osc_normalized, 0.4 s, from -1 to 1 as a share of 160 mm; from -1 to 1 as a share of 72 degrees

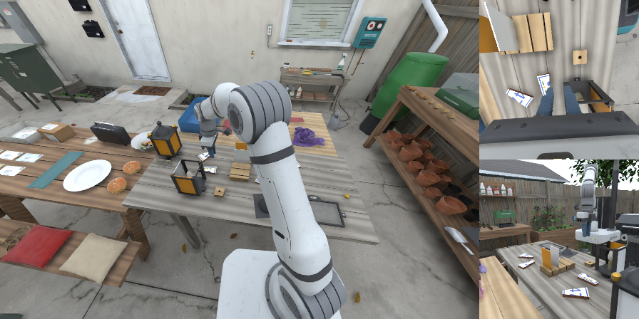R 552 325 222, 0 -1 -100, -100 8 0, 20. Base. Camera 4 156 760, 69 5 -72, 7 -100 0

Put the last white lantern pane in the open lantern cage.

[0.392, -0.441, -0.081, 0.000, 0.000, 0.000, 0.64, 0.000, 0.000, 0.000]
